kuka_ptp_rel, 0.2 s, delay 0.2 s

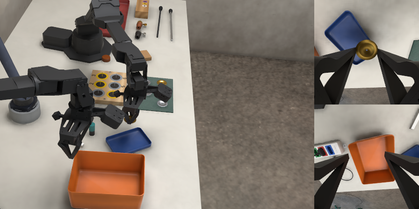R joints 45 -7 107 -2 83 43, 283 -257 177, -2 -6 -100, -4 100 -6, 66. L joints 56 47 43 1 90 59, 368 2 82, -2 -1 -100, -5 100 -1, 39. Camera 553 -926 913, -9 77 -63, 98 19 10

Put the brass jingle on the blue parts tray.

L: PTP_REL {A1 0.06, A2 4.31, A3 -8.33, A4 0.00, A5 3.69, A6 -0.11}
L: GRIP(35.2)
